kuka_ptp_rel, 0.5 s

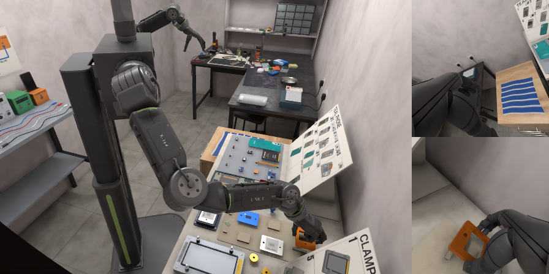R joints 23 52 -34 75 28 -49 51, 547 -472 44, 1 -1 -100, 86 -50 2, 53, tips 13 7 105, 20 73 106, 6 73 105, -8 35 47, -18 35 43. L joints -66 67 95 129 89 -81 16, 339 439 396, 0 0 -100, -100 0 0, 81, tips 13 10 103, 18 -89 104, 3 -90 105, -11 -90 102, -24 -88 86. Torso joints 865. Base. Camera 137 -860 742, 17 81 -57, 98 -20 1

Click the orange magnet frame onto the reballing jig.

R: PTP_REL {A1 -10.60, A2 5.55, A3 2.69, A4 14.99, A5 -4.45, A6 -3.67, A7 10.54}
R: GRIP(38.2)
L: PTP_REL {A1 0.04, A2 -0.12, A3 0.05, A4 0.07, A5 0.05, A6 -0.04, A7 -0.05}
